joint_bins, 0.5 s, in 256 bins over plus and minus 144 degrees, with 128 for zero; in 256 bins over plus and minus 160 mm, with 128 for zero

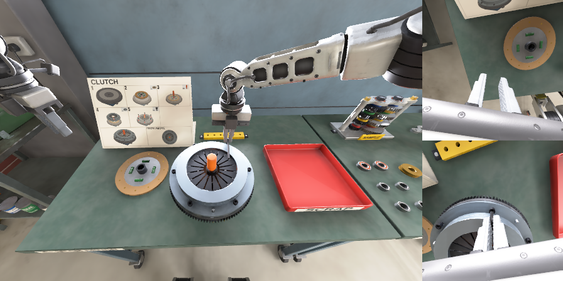R joints 109 16 -119 86 -68 69 63, 475 -58 146, -1 0 -100, -4 -100 0, 5. L joints 78 72 -62 95 -92 108 1, 419 419 233, 0 0 -100, -34 -94 0, 24. Torso joints 464. Base. Head 0 45. Camera 121 0 490, 71 0 -71, 0 -100 0

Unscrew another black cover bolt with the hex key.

127 129 129 128 126 128 116 1 128 128 128 128 128 128 128 55 128 128 128 128 128 128
